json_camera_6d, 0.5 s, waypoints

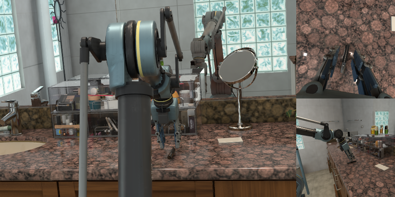R 74 140 1689, 15 81 56, 98 -4 -21, 40. Camera 484, -8 -98 -17
{"arm": {"position": [0.074, 0.140, 1.689], "rotation": [0.155, -0.578, 0.801, 0.976, -0.036, -0.215], "gripper": 0.040}}

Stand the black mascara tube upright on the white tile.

{"arm": {"position": [0.080, 0.165, 1.694], "rotation": [0.153, -0.575, 0.803, 0.976, -0.041, -0.216], "gripper": 0.040}}
